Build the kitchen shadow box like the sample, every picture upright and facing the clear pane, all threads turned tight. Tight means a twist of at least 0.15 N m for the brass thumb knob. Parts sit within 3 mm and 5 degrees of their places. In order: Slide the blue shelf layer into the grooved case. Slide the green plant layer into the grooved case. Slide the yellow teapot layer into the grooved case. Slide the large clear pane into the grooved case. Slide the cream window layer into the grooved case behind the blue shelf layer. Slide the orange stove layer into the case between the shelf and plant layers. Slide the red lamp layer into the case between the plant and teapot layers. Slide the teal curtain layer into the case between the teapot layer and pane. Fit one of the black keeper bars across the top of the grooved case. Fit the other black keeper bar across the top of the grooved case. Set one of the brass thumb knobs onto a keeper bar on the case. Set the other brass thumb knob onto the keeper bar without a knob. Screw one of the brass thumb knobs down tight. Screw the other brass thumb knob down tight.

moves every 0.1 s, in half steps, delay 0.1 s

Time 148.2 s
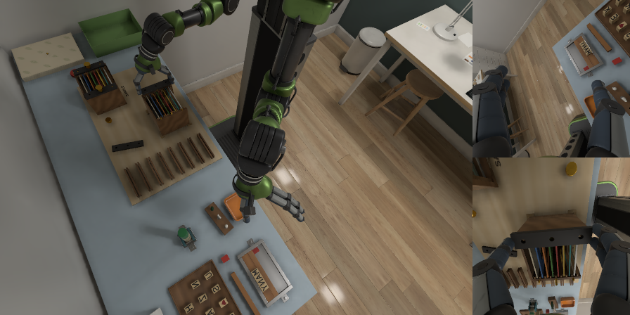C565 R434692415501600499584499554119t500432645i512569646m488568646e500646494 L536650279553571454419559500126t500575645i512426647m488426647e542650372

R501514502
R501512502
R501510502
hold
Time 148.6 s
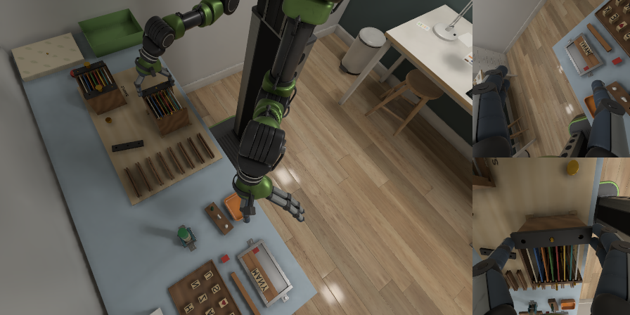C565 R434695415501600499584499554119t500432645i512569646m488568646e500646494 L536650279553571454419559500126t500575645i512426647m488426647e542650372

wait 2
Rt500511503i500491503m500490503
Rt500504501i500497501m500497501
Rt500499500i500501500m500501500
R501502502t500498500i500502500m500502500
Rt500497500i500503500m500503500
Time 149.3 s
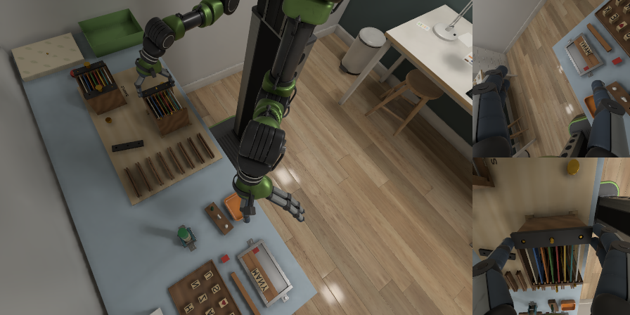C565 R434695415501600499584499554121t500431644i512570646m488569646e500646494 L536650279553571454419559500126t500575645i512426647m488426647e542650372

Rt500496500i500504500m500504500
Rt500493500i500504500m500504500
Rt500495501i500502501m500502501
Rt500498501i500500501
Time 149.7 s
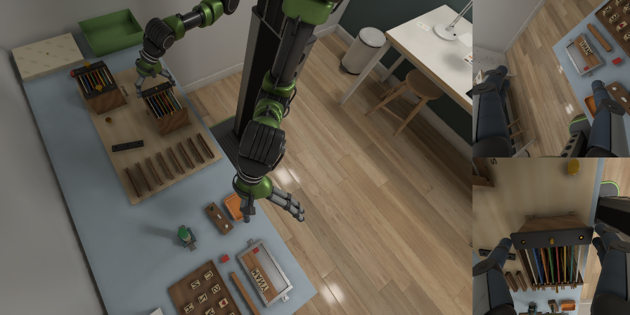C565 R434696415501600499584499554126t500426644i512574646m488574645e500646494 L536650279553571454419559500126t500575645i512426647m488426647e542650372

Rt500501501
R501492502
R501466502
R498436496498500501500
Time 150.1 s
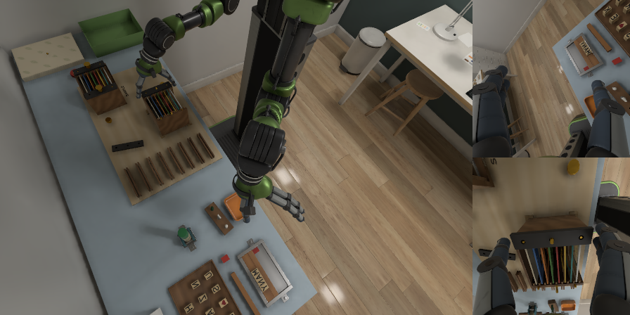C565 R434696415501600499584499554126t500424645i512575646m488575646e500646494 L536650279553571454419559500126t500575645i512426647m488426647e542650372

R487414475490504507500
R474410450481508512500
R460430421478512514500
R450454399477512512500
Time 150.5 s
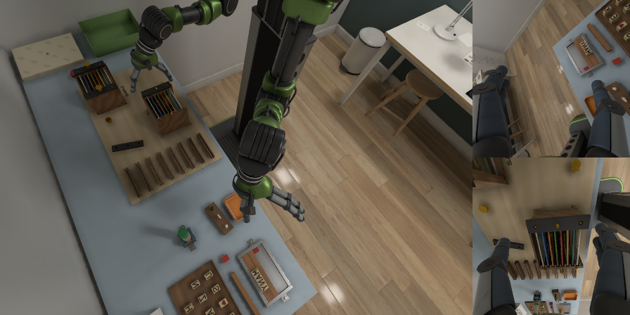C565 R432683411498600494585505552126t500424645i512575646m488575646e498647492 L536650279553571454419559500126t500575645i512426647m488426647e542650372

R442478385480512509500
R438492381483512505500
R438506381486512504500
R440520384490514502500
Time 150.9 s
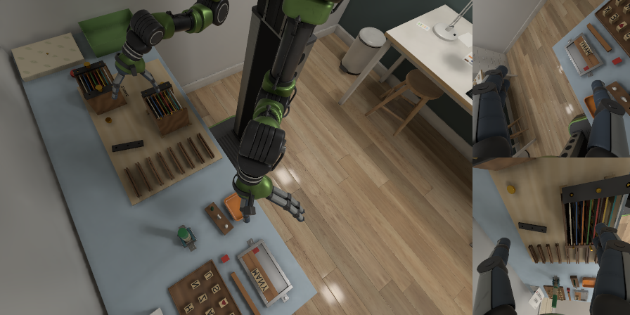C565 R422677392491598483588516544126t500424645i512575646m488575646e488650479 L536650279553571454419559500126t500575645i512426647m488426647e542650372

R447542396497512499500
R456560412502512495500
R464576431508512492500
R472586445511512491500
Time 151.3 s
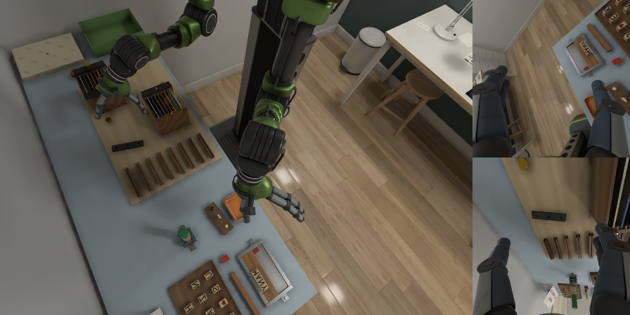C565 R412684373490598481591516537126t500424645i512575646m488575646e477650462 L536650279553571454419559500126t500575645i512426647m488426647e542650372

R479592461516510491500
R486596473516510491500
R491594484518510490500
R493586490516508491500
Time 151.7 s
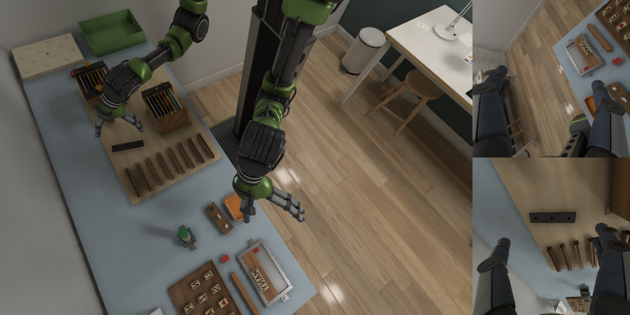C565 R407700364495599490595508532126t500424645i512575646m488575646e471647450 L536650279553571454419559500126t500575645i512426647m488426647e542650372

R496568495514506492500
R498548501510504493500
R501530502
R501520502502502499500
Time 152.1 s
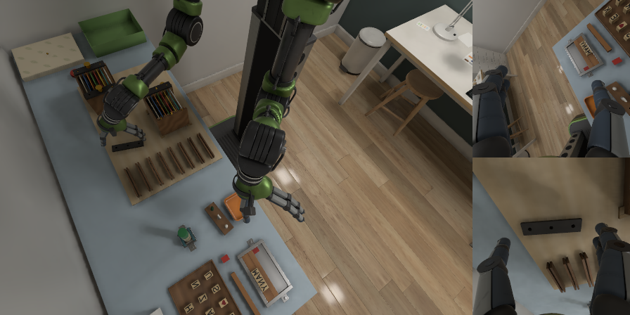C565 R407713363500600499596500528126t500424645i512575646m488575646e466644442 L536650279553571454419559500126t500575645i512426647m488426647e542650372

R501512502
R502508504
hold
hold
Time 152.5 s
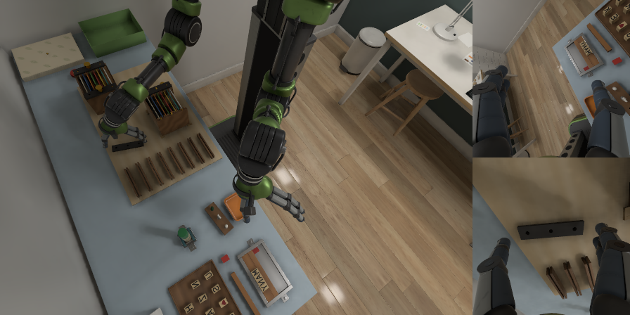C565 R407716363501600500596499527126t500424645i512575646m488575646e466643441 L536650279553571454419559500126t500575645i512426647m488426647e542650372

hold
R501518502
R499534503
R500544504
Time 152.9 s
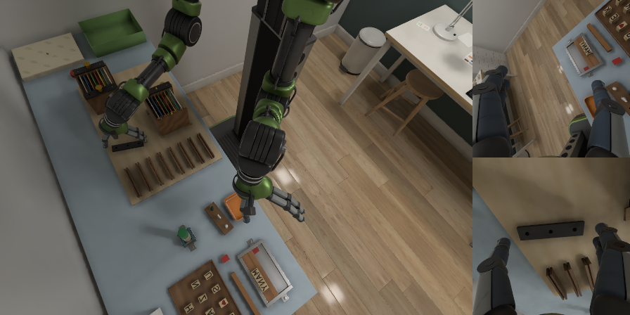C565 R407717363501600500596499527126t500424645i512575646m488575646e466643441 L536650279553571454419559500126t500575645i512426647m488426647e542650372

R499538503
R501524502
hold
Rt500501500m500499500
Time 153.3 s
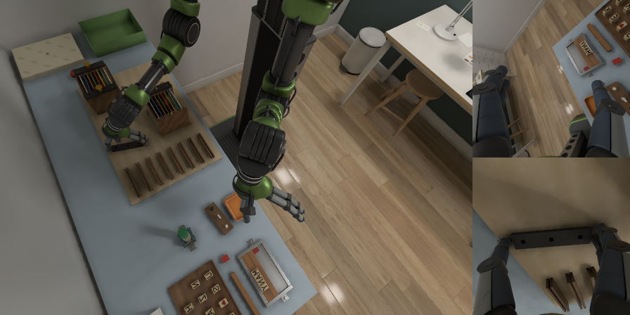C565 R406724363501600500596499527126t500424645i512575646m488575646e464642439 L536650279553571454419559500126t500575645i512426647m488426647e542650372

Rt500505500i500495500m500495500
R502506504t500506500i500494500m500494500
Rt500507501m500493501
Rt500508501i500493501m500493501
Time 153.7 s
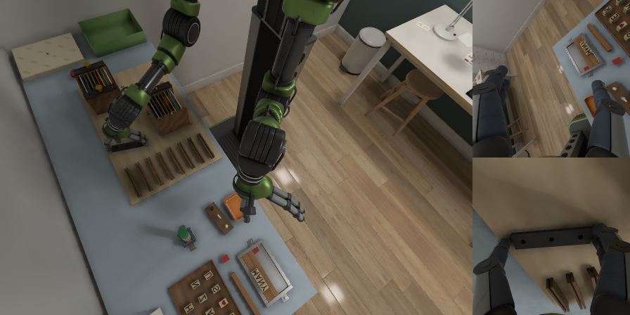C565 R406724363500600500596500527126t500425645i512574646m488573646e464642439 L536650279552571454419559500126t500575645i512426647m488426647e542650372

Rt500508501i500492501m500492501
R502504506t500508501i500492501
Rt500503501i500492501m500492501
Rt500506502i500495502m500495502
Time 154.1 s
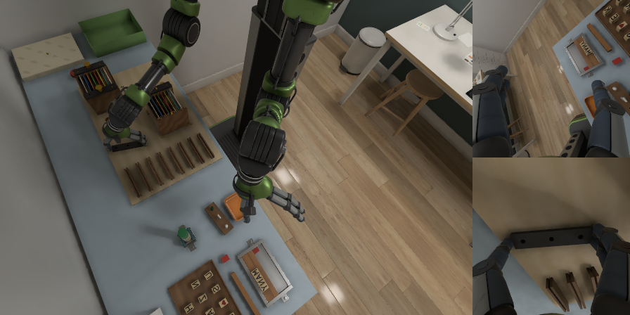C565 R406724363501600500596499527121t500431644i512569645m488569645e464642439 L536650279552571454419559500126t500575645i512426647m488426647e542650372

Rt500511503i500492503m500492503
Rt500516504i500489504m500489504
R502500506m500488503
R502478506i500488503
R502450506
R502422504495500504500
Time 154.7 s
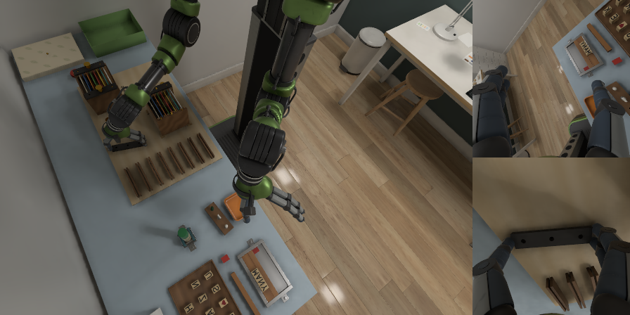C565 R407723363501600500596499527119t500432645i512568646m488568646e465642439 L536650279553571454419559500126t500575645i512426647m488426647e542650372

R502406504490500507500
R502396506486500508500
R505388507484500509500
R513388510484500509500
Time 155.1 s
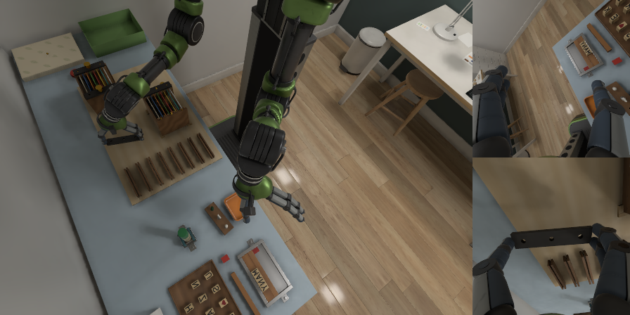C565 R407708363497600495596504527119t500432645i512568646m488568646e468645445 L536650279553571454419559500126t500575645i512426647m488426647e542650372

R527394517484498509500
R552412530490494507500
R577434543495490504500
R599460553502486499500
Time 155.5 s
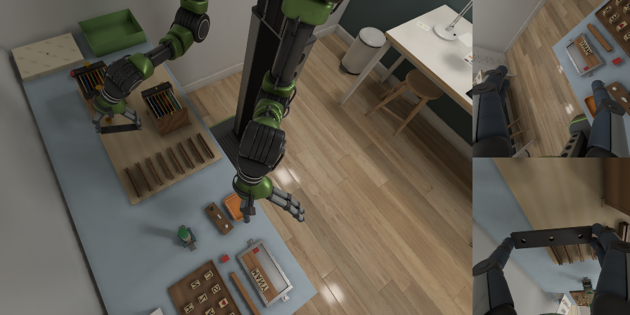C565 R411690365492599486595511528119t500432645i512568646m488568646e473648453 L536650279553571454419559500126t500575645i512426647m488426647e542650372

R609480558509482496500
R615494562512480493500
R617500561516478491500
R615502560516476491500
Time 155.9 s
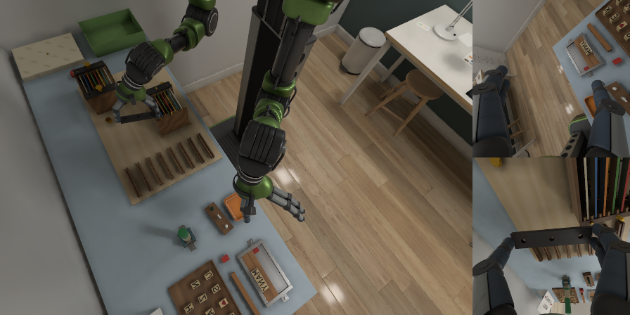C565 R429684374494599489592510537119t500432645i512568646m488568646e481650465 L536650279553571454419559500126t500575645i512426647m488426647e542650372

R606502555517476493500
R587502546515480494500
R565502535511484495500
R537506521
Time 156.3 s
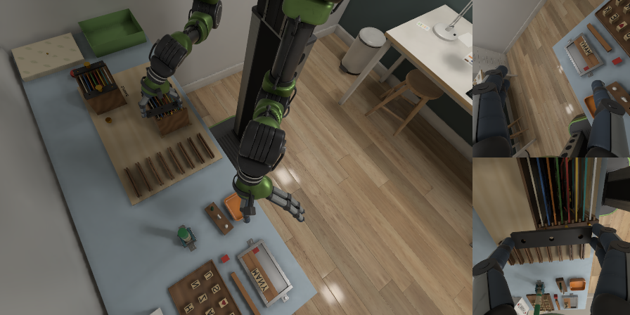C565 R448685384499600497587502550119t500432645i512568646m488568646e484650475 L536650279553571454419559500126t500575645i512426647m488426647e542650372

R517512510
R506514504
R501512502
R501508502
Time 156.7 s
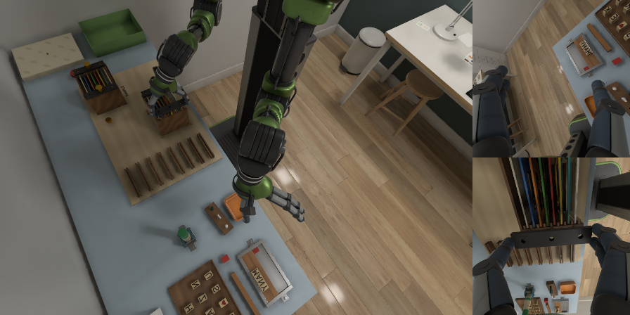C565 R452686386500600500585500553119t500432645i512568646m488568646e485650478 L536650279553571454419559500126t500575645i512426647m488426647e542650372

R501506502
hold
hold
hold
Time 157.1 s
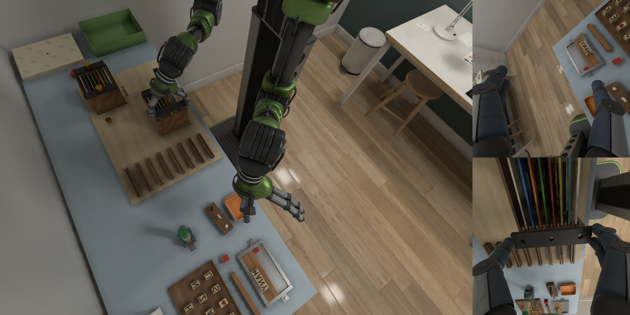C565 R453688386501600500585499553119t500432645i512568646m488568646e485650478 L536650279553571454419559500126t500575645i512426647m488426647e542650372

R503504501497498499500
R503510501
R503516503
R503518503
R503518503
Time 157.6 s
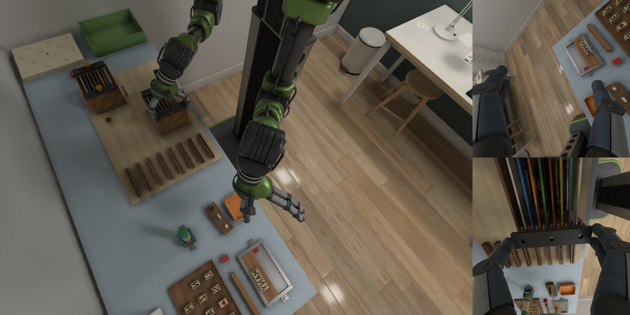C565 R453689386501600499584500554119t500432645i512568646m488568646e485650479 L536650279553571454419559500126t500575645i512426647m488426647e542650372

R501518502
R501516502
R501516502
R501514502
